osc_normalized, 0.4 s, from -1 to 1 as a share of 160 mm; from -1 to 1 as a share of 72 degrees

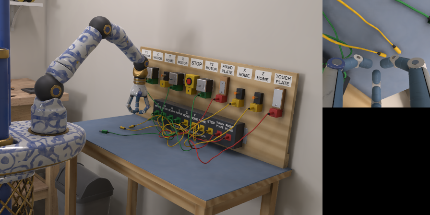R 570 70 86, -2 1 -100, -41 91 1, 18, tips 0 -17 132, 15 8 133, -14 9 132. Base. Camera -685 -1463 582, 66 72 -23, 74 -66 7

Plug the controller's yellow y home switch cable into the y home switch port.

[0.053, 0.010, -0.075, 0.000, -0.002, 0.033, 0.75, 0.000, 0.000, 0.000, 0.000, 0.000, 0.000, 0.000, 0.000, 0.000, 0.000, 0.000, 0.000]
